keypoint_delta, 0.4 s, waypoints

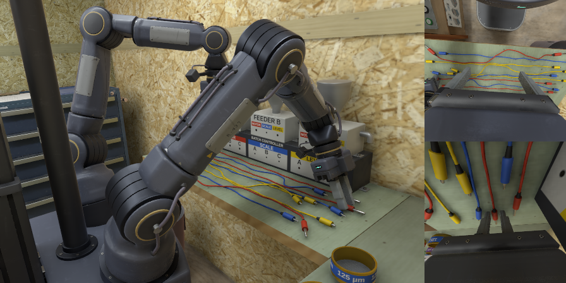R 310 382 675, 26 91 -33, 78 0 62, 21. L 12 209 816, 0 100 0, -60 0 80, 110. Base. Camera 1180, -1 30 96, 100 5 0

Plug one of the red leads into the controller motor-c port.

R500503500516500513483500487 L500500500 B500500500
